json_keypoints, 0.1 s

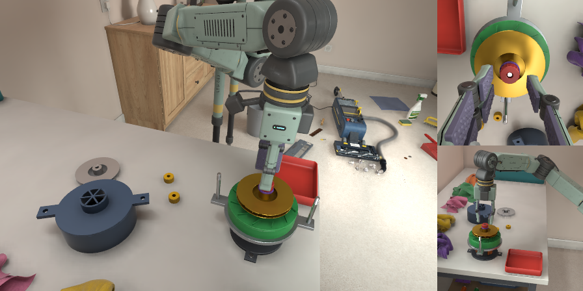R 738 159 174, 0 -1 -100, 99 11 0, 42. Base. Camera 1104 176 489, -77 -23 -59, -32 95 4
{"arm": {"points": [737.5, 160.3, 293.8, 707.1, 156.1, 173.7, 768.2, 162.9, 173.8]}, "base": [0.0, 0.0, 0.000]}

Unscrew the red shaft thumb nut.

{"arm": {"points": [736.2, 163.7, 276.8, 706.3, 166.9, 156.6, 767.5, 160.4, 156.9]}, "base": [0.1, 0.0, 0.000]}
